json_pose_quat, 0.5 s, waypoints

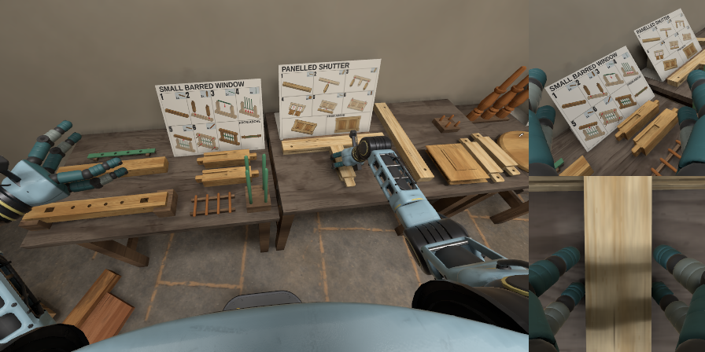R 602 -373 27, 46 1 -89, 1 -100 0, 60, tips 18 -38 130, 19 38 131, -19 38 131, -19 -38 131. L 437 316 361, 80 -60 -7, -60 -76 -25, 112, tips 19 66 131, 19 -66 131, -19 -66 131, -19 66 131. Base. Camera 124 -7 677, 56 -6 -83, -10 -100 0
{"right": {"position": [0.602, -0.373, 0.027], "rotation": [0.001, -0.972, -0.007, -0.234], "gripper": 0.060, "thumb": [0.018, -0.038, 0.130], "index": [0.019, 0.038, 0.131], "middle": [-0.019, 0.038, 0.131], "ring": [-0.019, -0.038, 0.131]}, "left": {"position": [0.437, 0.316, 0.361], "rotation": [0.132, 0.659, -0.320, 0.668], "gripper": 0.112, "thumb": [0.019, 0.066, 0.131], "index": [0.019, -0.066, 0.131], "middle": [-0.019, -0.066, 0.131], "ring": [-0.019, 0.066, 0.131]}, "base": [0.000, 0.000, 0.000]}

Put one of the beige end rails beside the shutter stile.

{"right": {"position": [0.583, -0.387, 0.105], "rotation": [-0.001, -0.979, -0.003, -0.204], "gripper": 0.063, "thumb": [0.018, -0.040, 0.131], "index": [0.019, 0.039, 0.131], "middle": [-0.019, 0.040, 0.131], "ring": [-0.019, -0.039, 0.131]}, "left": {"position": [0.436, 0.316, 0.361], "rotation": [0.132, 0.658, -0.320, 0.669]}}
